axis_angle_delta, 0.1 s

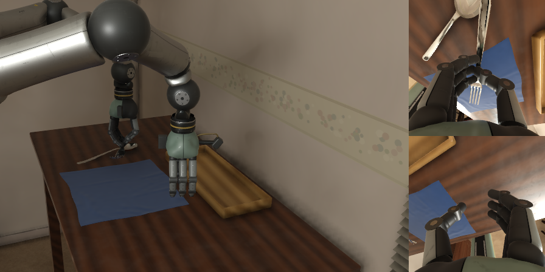R 538 -231 130, 0 0 -100, -34 -94 0, 41, tips 0 -30 145, 23 29 146, 0 29 146, -23 29 146. L 514 203 83, -3 -5 -100, 85 -52 0, 0, tips 0 2 141, 23 -5 145, 0 -9 146, -23 -4 144. Base. Camera 156 -1133 649, 41 84 -37, 90 -43 4

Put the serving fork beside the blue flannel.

right position: 0.0 0.0 0.0; gripper: 4.2; thumb: 0.0 0.0 0.0; index: 0.0 0.0 0.0; middle: 0.0 0.0 0.0; ring: 0.0 0.0 0.0
left position: -1.8 -5.2 -0.1; rotation: -0.04 0.03 1.00 13.6; thumb: 0.0 -2.0 -1.4; index: 0.0 1.1 -0.5; middle: 0.0 1.4 -0.7; ring: 0.0 0.9 -0.4
base: 0.0 0.0 0.0
